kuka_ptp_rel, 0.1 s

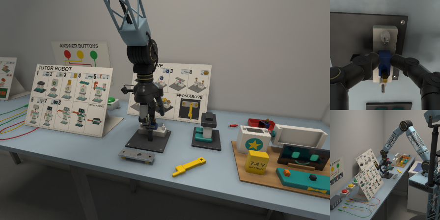R joints 4 37 7 110 -10 30 -7, 695 12 61, 6 -1 -100, 95 30 5, 14, tips 0 -20 175, 30 94 176, 0 18 177, -30 94 176. Torso joints 491. Base. Camera 246 -341 369, 78 48 -41, 53 -85 0

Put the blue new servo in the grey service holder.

PTP_REL {A1 -0.03, A2 0.15, A3 -0.04, A4 0.01, A5 -0.03, A6 -0.16, A7 0.02}
GRIP(0.0)
